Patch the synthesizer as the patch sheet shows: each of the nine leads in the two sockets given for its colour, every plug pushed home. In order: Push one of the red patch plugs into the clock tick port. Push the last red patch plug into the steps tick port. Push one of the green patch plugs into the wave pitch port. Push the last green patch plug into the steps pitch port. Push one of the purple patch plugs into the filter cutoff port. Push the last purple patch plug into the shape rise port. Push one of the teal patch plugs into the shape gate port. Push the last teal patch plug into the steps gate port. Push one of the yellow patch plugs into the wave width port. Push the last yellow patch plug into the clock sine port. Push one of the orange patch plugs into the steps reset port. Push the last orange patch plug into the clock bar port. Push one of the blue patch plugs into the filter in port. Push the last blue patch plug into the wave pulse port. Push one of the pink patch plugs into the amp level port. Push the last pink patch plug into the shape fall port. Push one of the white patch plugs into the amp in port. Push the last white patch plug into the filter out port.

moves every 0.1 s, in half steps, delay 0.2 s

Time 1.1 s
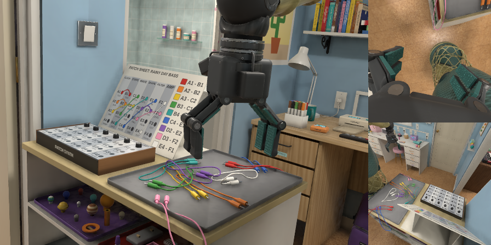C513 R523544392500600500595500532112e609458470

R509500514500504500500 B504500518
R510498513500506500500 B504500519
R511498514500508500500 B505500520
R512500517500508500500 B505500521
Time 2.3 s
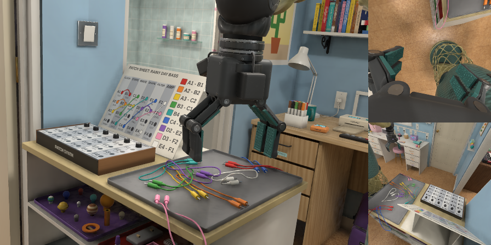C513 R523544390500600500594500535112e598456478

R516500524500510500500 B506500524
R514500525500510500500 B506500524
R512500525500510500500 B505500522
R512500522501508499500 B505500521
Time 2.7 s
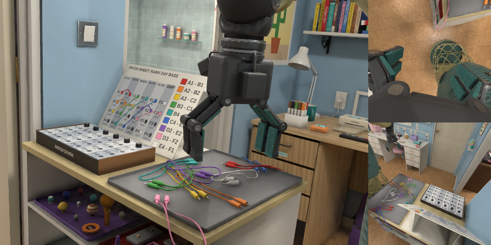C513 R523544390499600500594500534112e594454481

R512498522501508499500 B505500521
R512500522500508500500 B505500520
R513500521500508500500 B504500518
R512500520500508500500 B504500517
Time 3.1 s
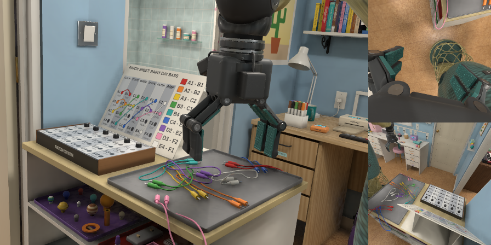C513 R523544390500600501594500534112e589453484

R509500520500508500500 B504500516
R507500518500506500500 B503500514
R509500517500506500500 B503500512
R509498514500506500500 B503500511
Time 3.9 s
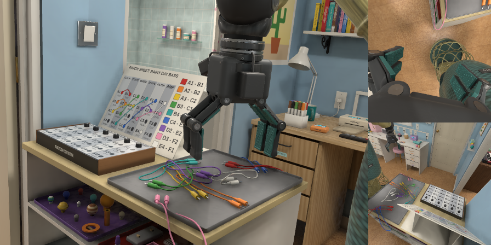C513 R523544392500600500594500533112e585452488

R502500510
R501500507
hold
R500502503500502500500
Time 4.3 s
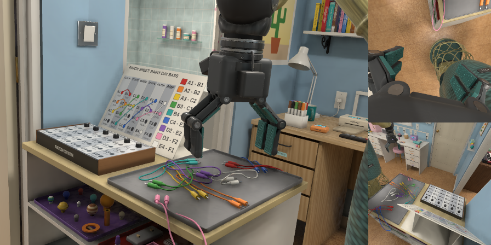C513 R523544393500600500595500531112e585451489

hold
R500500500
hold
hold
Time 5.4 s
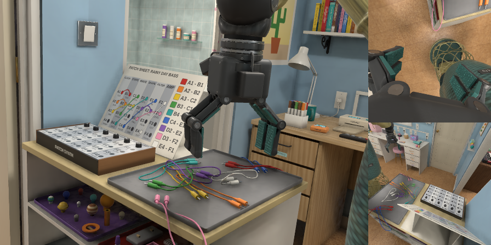C513 R523544394500600500595500531112e585450490

R500500500e487474499
Re489478497
R500498500e493482499
R500498500e496490499
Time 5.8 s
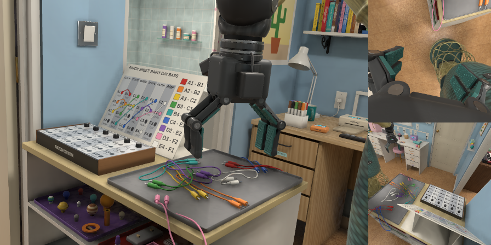C513 R523544394500600500595500531112e582444489

hold
hold
hold
hold
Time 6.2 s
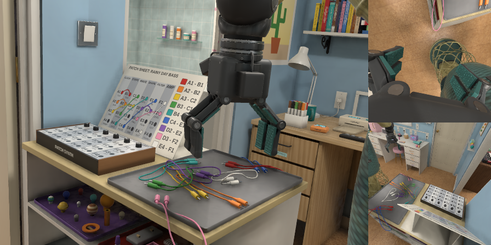C513 R523544394500600500595500531112e581442489

R504500521
R509500545
R514498575
R515498596
R517500606
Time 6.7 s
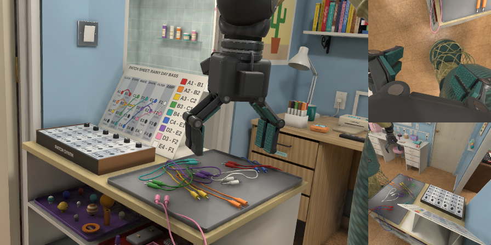C513 R524544398500600500595500531112e584443493

R520500609e576522574
R520500606e577520567
R518500604e577524564
R517500606
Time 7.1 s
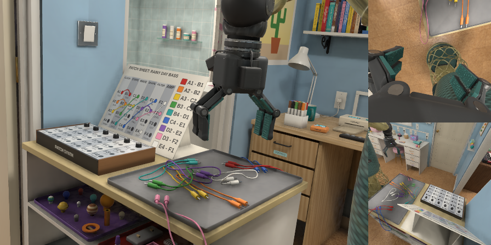C513 R528544420500600500595501531112e598448509

R517498609
R518498607
R517498606
R517500606
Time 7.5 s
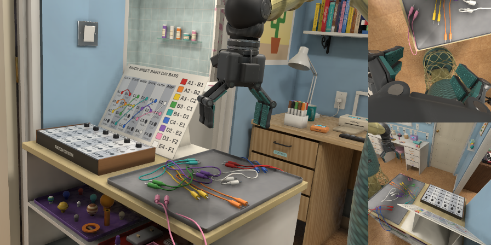C513 R532544446500600499595501531112e620456526

R517500603
R514500583
R509498559
R503498528
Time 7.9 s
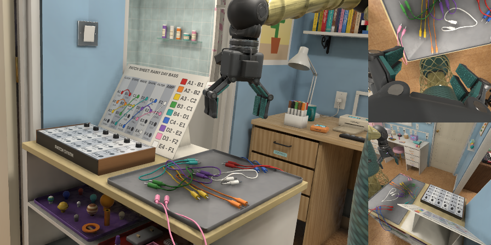C513 R536544466500600499595501531112e632462533

hold
R500500500
hold
R500500503500502500460
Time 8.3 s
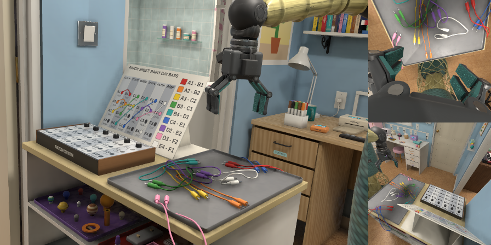C513 R537544474500600500595500531112e638465535

R503500520493514499460
R505504538487528496460
R506516556480544497500
R506528565473556499460
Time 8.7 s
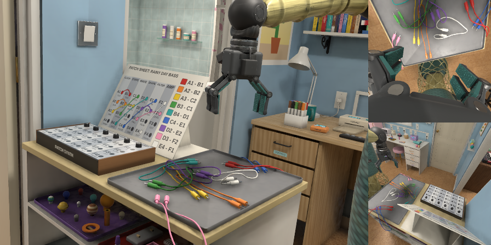C513 R537544475500600498596500527112e639466536

R506534565469564500460
R505534561468566505460
R506530556470566510466
R509528554472564512500
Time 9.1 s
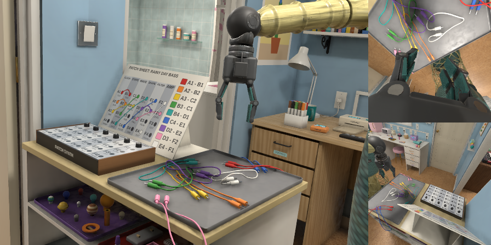C513 R539550488497598480599500487056e651475542

R509526551475564514500
R511528552476566519500
R513528552479566524500
R516528552481566526500
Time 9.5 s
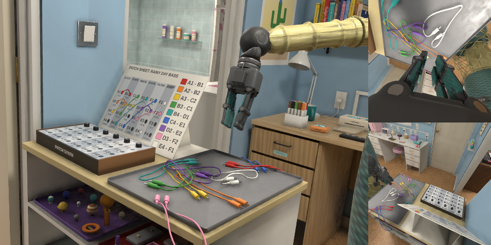C513 R540556500475590465581500442022e670487545

R519530552485568527500
R518528548489564528500
R516524541493556527500
R515520534496546521500e553516480
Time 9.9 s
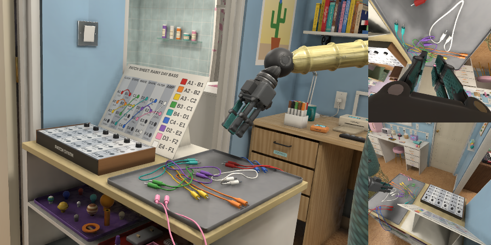C513 R543563512444578473543500410022e693499543

R512520528499540518500
R512520525502538518500
R514522525503536517500
R513522527503536517500
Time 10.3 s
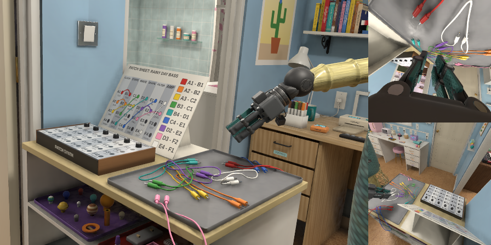C513 R546568520425566493508499400022e706504538

R512522525503534517500
R512530525506534517500
R512540525507536515500
R510544527506536517500
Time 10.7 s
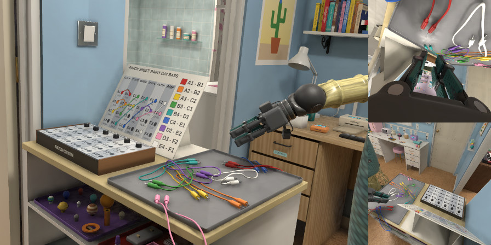C513 R549573526419557515482499402022e712515537

R506540520506526514500
R504536510504516507500
R503522503
R500506500501502501500
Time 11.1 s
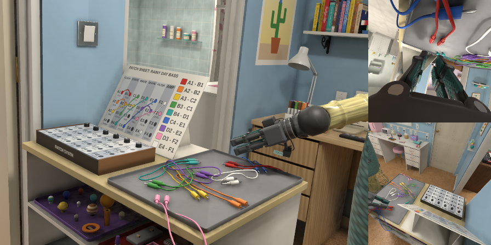C513 R552582531419547536459499409022e711524539

hold
hold
hold
hold
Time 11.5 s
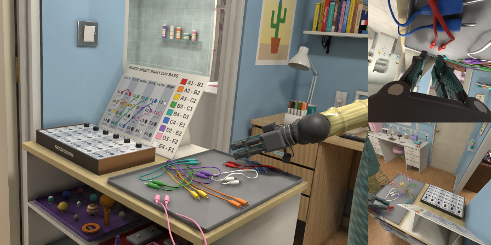C513 R552584532419545539457500410022e710526539

R499500499
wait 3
R500510503500500500492
R501522507
R503526506
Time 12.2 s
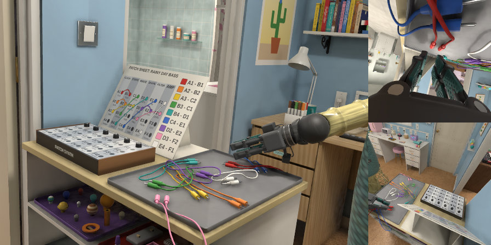C513 R552584532419545539457500410022e710526540

R501522501
R500516500
R499514499
R499510499
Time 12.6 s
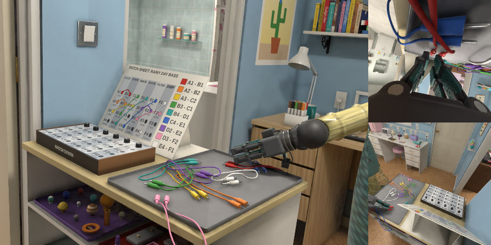C513 R552589533419545539457500410014e709527540

R500506500
hold
hold
R500502500501500499486
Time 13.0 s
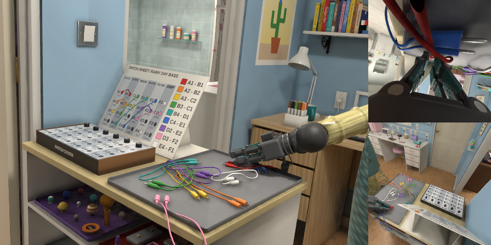C513 R552591533419545539457500410014e709528540

hold
hold
hold
hold
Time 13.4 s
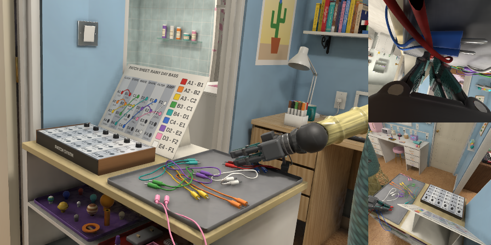C513 R552591533420545539457500410010e709528540

hold
R489480497499498499500
R476456490497494497500
R449434481497484492500
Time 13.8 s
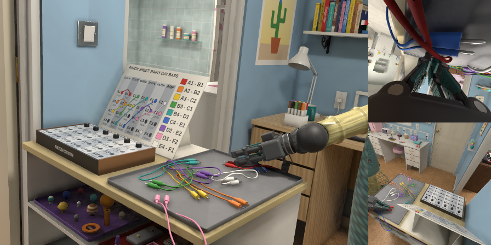C513 R552591533420545539457500410006e709528540

R425426471494476486500
R405436466493470482500
R396452463494466480500
R401468464497464480500e376388513
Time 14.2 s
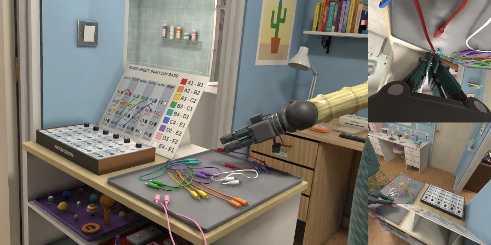C513 R540578528419552526469500405006e701518543

R408478469498464479500e384414507
R413484469498466482500e388422500
R422488471498468482500e387410487
R428492474501470482500e397426486
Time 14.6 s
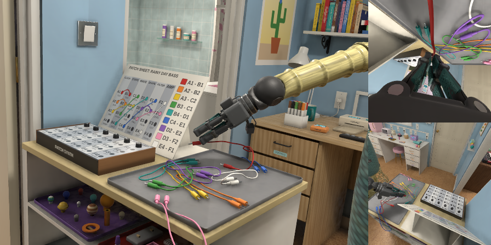C513 R519572521424565504495500400006e676496547

R432492475503472483500e407464493
R428496477503470483500e408502503
R415496473504462479500e395528510
R403498464507456476500
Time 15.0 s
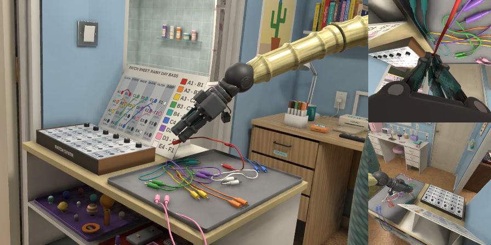C513 R504570516434574489517501401006e653482545

R395496462511450474500
R391498463514448474500
R389498465518446476500
R392500467521446479500e337524450
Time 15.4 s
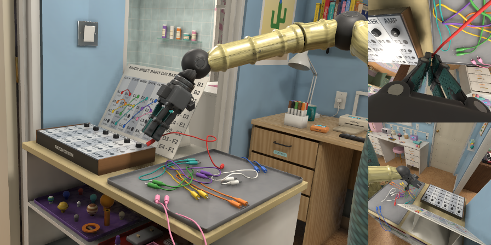C513 R482569509456586475550500413006e626488545

R395498473522446480500e344552448
R398498479525448483500e349574445
R401504487528450486500e356566432
R400504497531448488500e363532411
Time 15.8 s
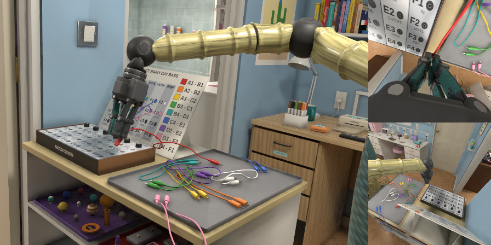C513 R459569503482595475580500441006e591497536

R398500504534446491500e366518397
R397498520537444494500e378516390
R399502541540442497500
R407498569541440501500
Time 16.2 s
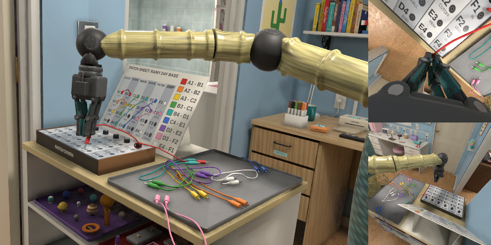C513 R437569503498600492597500477006e561507518

R421496596542438505500
R442496620541442509500
R466498632537448514500
R487496636530454515500
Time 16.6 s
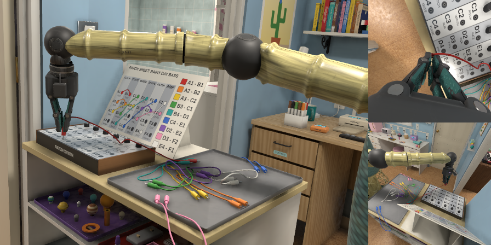C513 R419569518497598517598500522006e541512495

R502496639526458514500
R510500636521464512500
R516506630519470513500
R517512612513480510500
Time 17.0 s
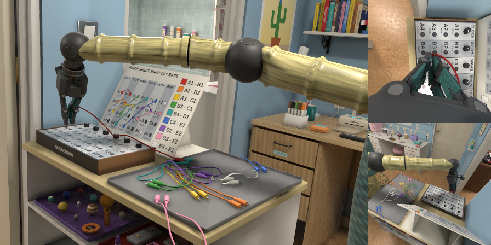C513 R416570545480593532585500553006e544514500

R515518588507490507500
R511518561
R508514538
R504508521
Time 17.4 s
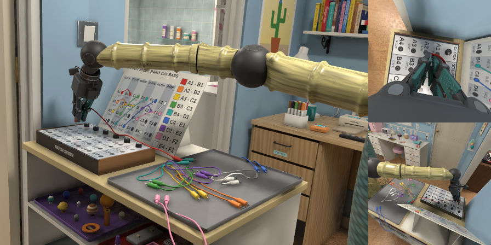C513 R419573566471589534578501563006e550518508

hold
hold
hold
hold
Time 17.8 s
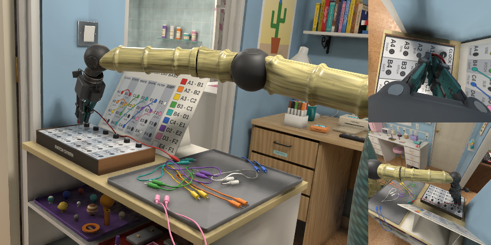C513 R420575570471589535578501563006e550521508

hold
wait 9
R500500500501500499500
R503502503
R503504506501500496500
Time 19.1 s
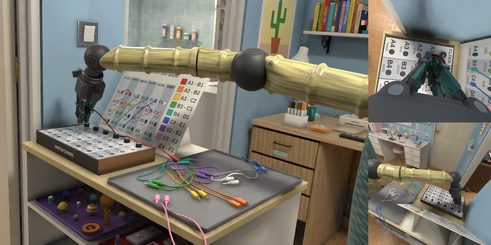C513 R420575570471589535578501563006e550520508

R503506508
R500510503
R500512500
R501512499
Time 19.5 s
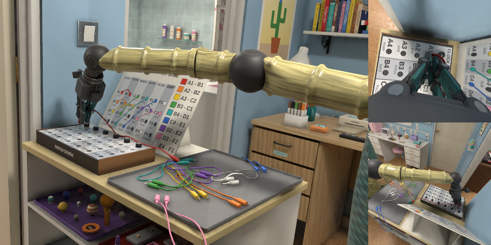C513 R420576571473589536578499563006e548522507

R500510500
R500512500
R500516500
R500518500
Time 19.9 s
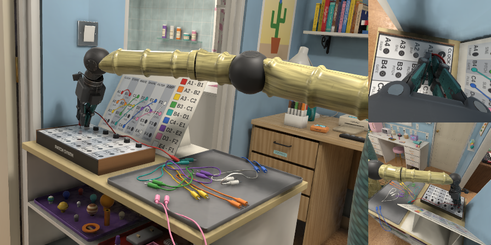C513 R421578571473589536578498563006e548523507

R500518500
R500520500
R500524500
R500528500
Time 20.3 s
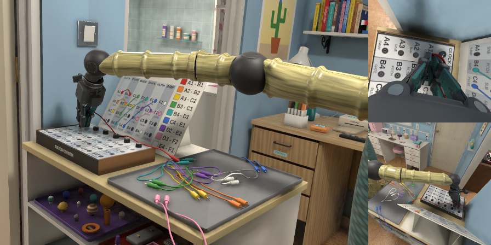C513 R421579571472589537578498563006e549523508

R500530500
R500528500
R500534500
R500538500
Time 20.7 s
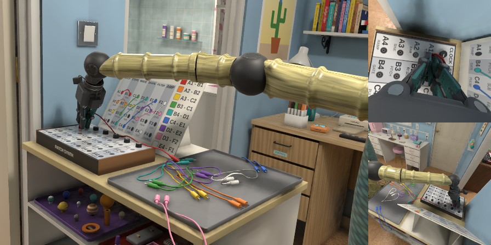C513 R421580571472588538578498563006e549524508

R500544500
R497506503499500499500
hold
hold
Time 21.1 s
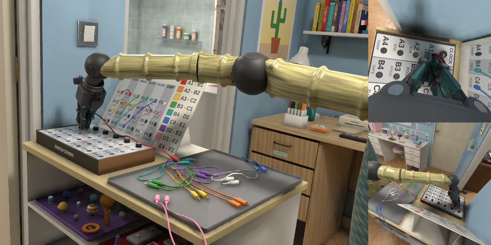C513 R421580571470587539578499563006e550524509

hold
hold
hold
R500502500500500500500
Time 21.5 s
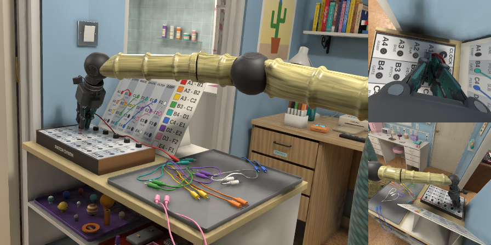C513 R420580571471588538578498563006e550523509

hold
hold
hold
R500500500
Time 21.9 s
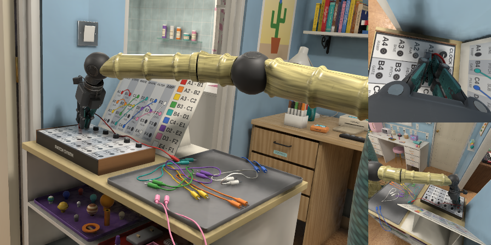C513 R420580571471588538578498563006e550523509

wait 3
R500500500500500500510
R500500500500500500506
hold
hold
R501494496
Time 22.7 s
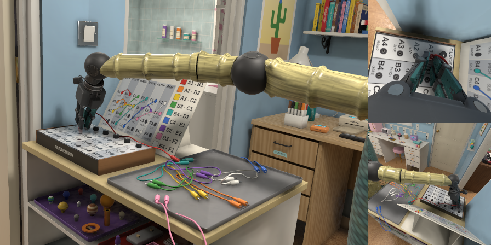C513 R420580572471588538578498563012e550523509

R513472484
R528444471499500499510
R550412454494498497500
R574404438490492493500
